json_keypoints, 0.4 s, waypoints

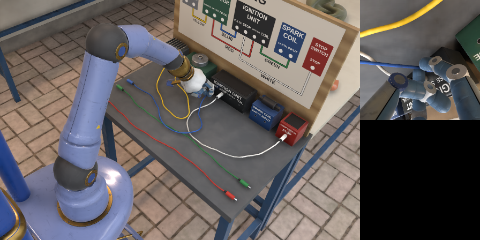R 623 20 34, 55 -21 -81, 84 13 53, 14, tips 0 28 100, 8 3 147, -8 3 147. Base. Camera -163 -535 910, 52 44 -73, 69 -72 5
{"arm": {"points": [557.4, 45.2, 131.3, 609.2, 17.3, 25.3, 637.6, 21.8, 43.4], "thumb": [0.0, 27.7, 99.7], "index": [8.2, 2.8, 146.7], "middle": [-8.0, 2.9, 146.6]}, "base": [0.0, 0.0, 0.000]}

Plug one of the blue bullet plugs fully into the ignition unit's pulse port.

{"arm": {"points": [575.6, 46.5, 133.9, 632.7, 19.4, 31.3, 650.4, 22.2, 42.6], "thumb": [0.0, 28.7, 102.2], "index": [2.5, 3.9, 143.4], "middle": [-0.8, 4.5, 143.2]}, "base": [-0.3, 0.0, 0.000]}
